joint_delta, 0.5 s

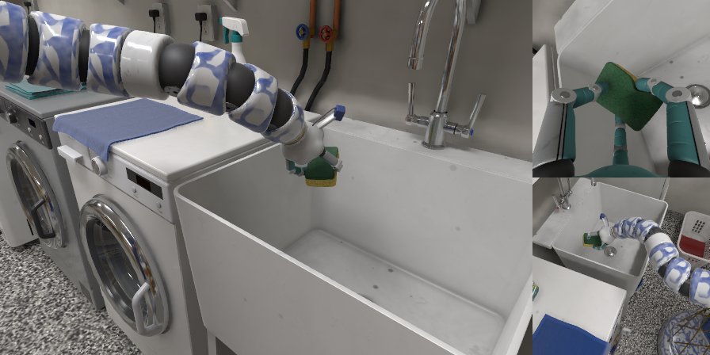R joints 93 -3 -36 24 155 21 -97, 519 -726 303, 58 -48 -66, -72 10 -69, 49, tips 0 -29 146, 31 15 147, -31 16 147. Torso joints 701. Camera -226 -580 643, 89 -3 -45, -4 -100 0

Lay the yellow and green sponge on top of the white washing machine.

R277512491556503508598484t500500500i495499499m505500499
